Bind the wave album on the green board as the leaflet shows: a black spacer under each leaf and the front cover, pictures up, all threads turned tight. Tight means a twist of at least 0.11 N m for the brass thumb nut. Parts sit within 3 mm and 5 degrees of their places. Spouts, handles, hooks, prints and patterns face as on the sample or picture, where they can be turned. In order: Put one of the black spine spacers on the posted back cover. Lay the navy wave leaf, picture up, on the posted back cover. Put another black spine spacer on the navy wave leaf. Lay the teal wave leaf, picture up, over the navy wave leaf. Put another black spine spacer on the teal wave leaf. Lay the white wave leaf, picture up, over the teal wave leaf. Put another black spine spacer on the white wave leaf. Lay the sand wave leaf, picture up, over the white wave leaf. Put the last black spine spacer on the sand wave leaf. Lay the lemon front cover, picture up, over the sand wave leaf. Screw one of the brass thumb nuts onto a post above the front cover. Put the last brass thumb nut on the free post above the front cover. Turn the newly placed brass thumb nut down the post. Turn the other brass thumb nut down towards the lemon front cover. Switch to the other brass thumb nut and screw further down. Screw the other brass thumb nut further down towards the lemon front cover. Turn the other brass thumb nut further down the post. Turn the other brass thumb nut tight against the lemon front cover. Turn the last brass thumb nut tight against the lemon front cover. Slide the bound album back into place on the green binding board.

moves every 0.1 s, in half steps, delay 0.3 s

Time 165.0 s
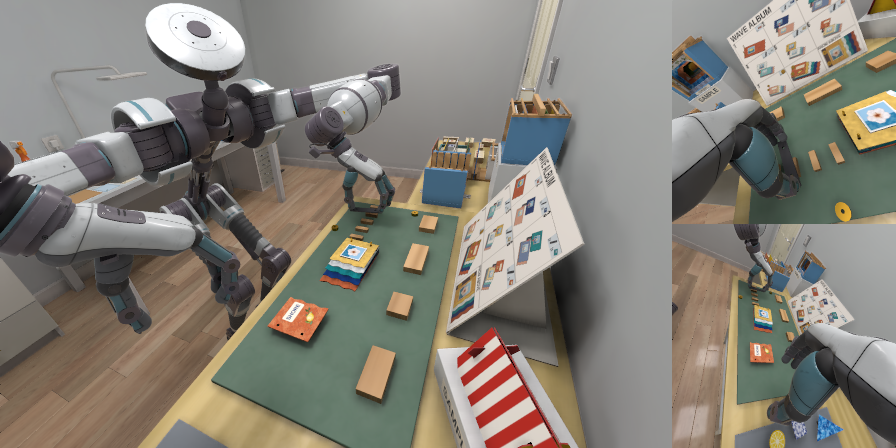C532 R444570324500600500584500554077t521509653i530607655m506607654e327551345 L515608449500600500403500526069t521487653i530399655m506395654e541540557

L484490428500514500500e500492438
L486498432500514500500e498494442
L488506441500512500500e498498451
L490508451497510500500e497506458
L491508460497508500500e497506466
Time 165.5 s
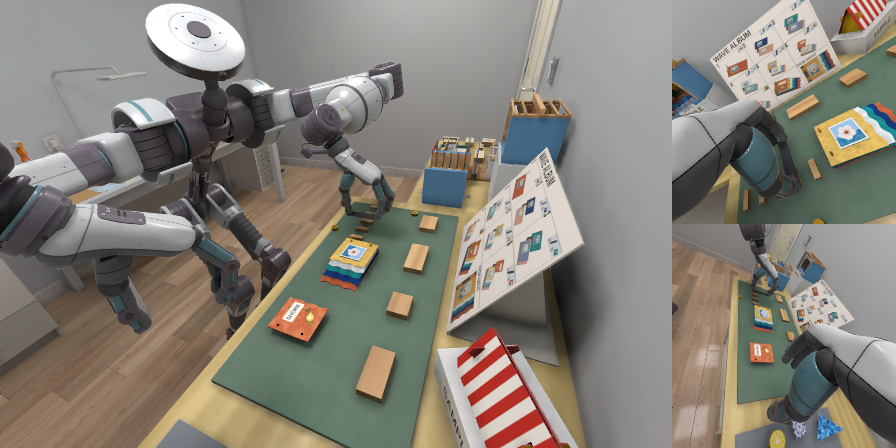C532 R444570324500600500584500554077t521509653i530607655m506607654e327552345 L513604434500600501407500536069t521487653i530399655m506395654e541538545

L493508470499506499500e500506477
L496506479500504500500e498502482
L496504487
L500502494499502501500
hold
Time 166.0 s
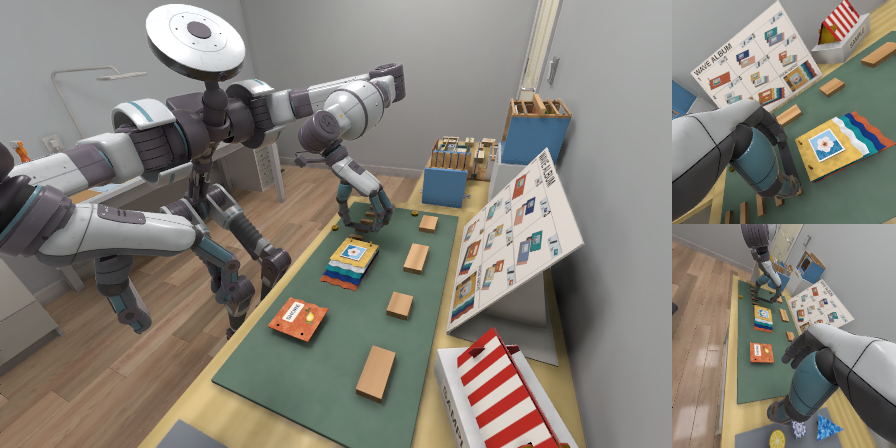C532 R444569324500600500584500554077t521509653i530607655m506607654e327552345 L511606423501600500410500543069t521487653i530399655m506395654e541538534

L500500500
hold
hold
hold
hold
